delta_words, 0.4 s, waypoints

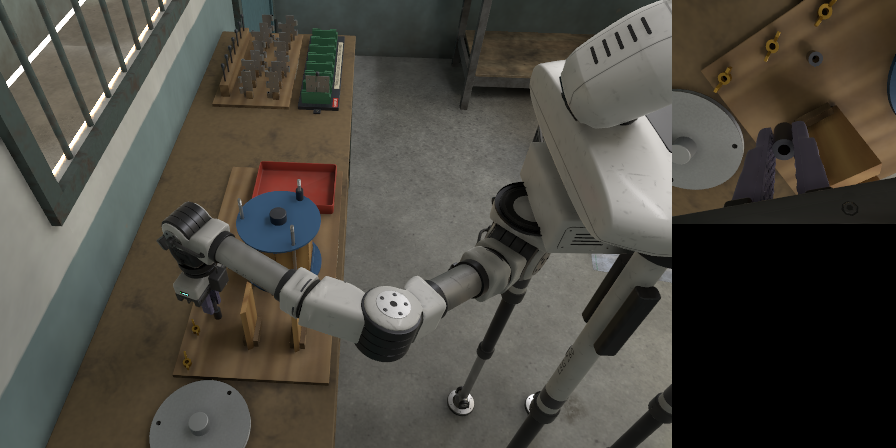R -238 856 584, 1 100 0, 36 0 93, 16. Camera 1829, 1 73 68, 100 -1 0

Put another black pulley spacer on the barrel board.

R left 21 down 99 near 18 tipleft 1 close 16
